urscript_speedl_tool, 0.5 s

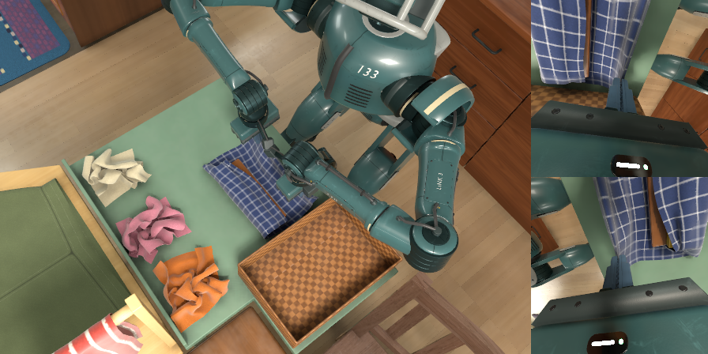R 31 1140 636, 11 99 8, -79 14 -59, 2. L 136 1146 495, 11 99 10, 78 -15 61, 2. Base. Camera 1212, 4 91 42, 100 -4 0

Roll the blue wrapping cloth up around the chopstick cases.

speedl(in_tool([0.000, 0.058, -0.045, 0.25, 0.00, 0.00]), a=5) # right
rq_move(255) # right
speedl(in_tool([0.001, -0.053, -0.040, -0.25, -0.01, 0.00]), a=5) # left
rq_move(255) # left
set_base([0.000, 0.000, 0.000])
